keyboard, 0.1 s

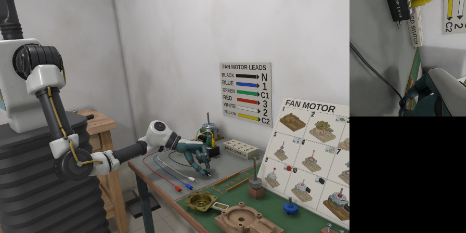R 57 451 868, 36 73 -58, 89 -7 46, 0, tips 15 37 124, 17 59 126, 6 44 65, -10 41 58, -22 41 53. Base. Camera 480, -3 26 96, 99 12 0

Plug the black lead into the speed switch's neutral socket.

> d5 r6 w6 i4 e1 j1 middle 0 1 -2
